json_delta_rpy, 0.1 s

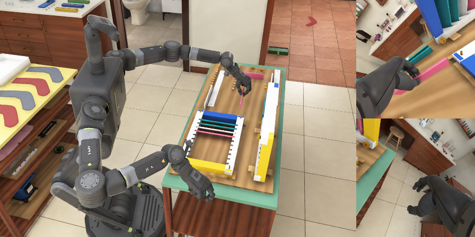R 455 -390 140, 0 0 -100, 93 -37 0, 50, tips 15 14 124, 24 79 126, 6 80 126, -10 40 66, -21 39 59. L 684 359 109, 0 0 -100, -98 21 0, 2, tips 15 -39 125, 24 -57 125, 6 -56 126, -10 -40 59, -21 -41 53. Base. Camera 452 -1198 1171, -7 78 -63, 100 7 -3

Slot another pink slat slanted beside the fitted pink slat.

{"left": {"position": {"x": -5.6, "y": -11.8, "z": 6.4}, "rotation": {"roll": 0.3, "pitch": 1.4, "yaw": -2.7}, "grip": 0.00}}
